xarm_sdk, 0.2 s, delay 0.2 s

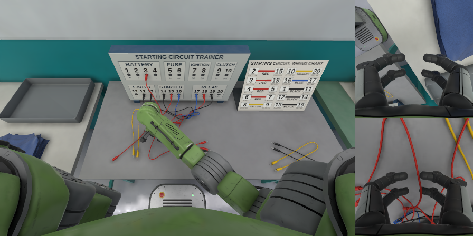R 408 105 861, 5 -3 -100, 57 82 0, 21, tips 18 -18 131, 18 19 131, -18 19 131, -18 -19 131. L 252 643 976, 6 -4 -100, 45 89 -1, 33, tips 19 25 131, 18 -24 131, -18 -24 131, -18 24 131. Base. Head 0 60. Camera 99 3 1594, 50 0 -87, 0 -100 0
right.set_servo_cartesian([408.1, 105.3, 860.6, 179.8, 3.5, 144.9])
right.set_gripper_position(143)
right.move_thumb(18.2, -18.4, 130.7)
right.move_index(18.4, 18.8, 130.6)
right.move_middle(-18.4, 18.7, 130.7)
right.move_ring(-18.4, -18.7, 130.7)
left.set_servo_cartesian([251.8, 643.3, 976.1, -179.7, 4.3, 153.2])
left.set_gripper_position(223)
left.move_thumb(18.8, 24.8, 130.8)
left.move_index(18.4, -24.4, 130.8)
left.move_middle(-18.4, -24.3, 130.7)
left.move_ring(-18.4, 24.2, 130.6)
base.move(0.0, 0.0, 0.0)
head.move(0.0, 60.0)

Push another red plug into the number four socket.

right.set_servo_cartesian([412.7, 108.7, 860.3, 180.0, 10.3, 148.0])
right.set_gripper_position(58)
right.move_thumb(18.2, -13.7, 128.6)
right.move_index(18.4, 12.5, 127.6)
right.move_middle(-18.4, 11.9, 127.6)
right.move_ring(-18.4, -11.9, 127.6)
left.set_servo_cartesian([251.8, 643.5, 976.0, -179.7, 4.3, 153.2])
left.set_gripper_position(222)
left.move_index(18.4, -23.9, 130.7)
left.move_middle(-18.4, -24.0, 130.5)
left.move_ring(-18.4, 23.8, 131.0)
